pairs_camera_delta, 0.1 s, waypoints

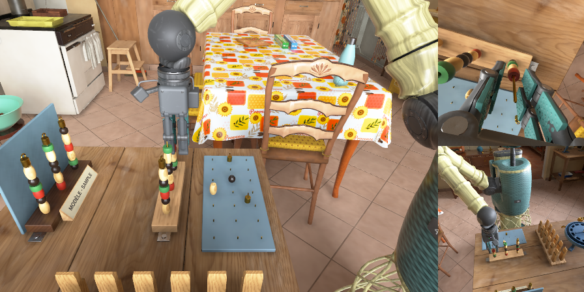R -95 -8 631, -4 84 54, -3 -54 84, 28. Camera 427, 4 -84 -54

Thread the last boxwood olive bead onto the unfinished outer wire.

position x=+58 y=+15 z=-7 rotation rx=+0.1 ry=-0.3 rz=-0.1
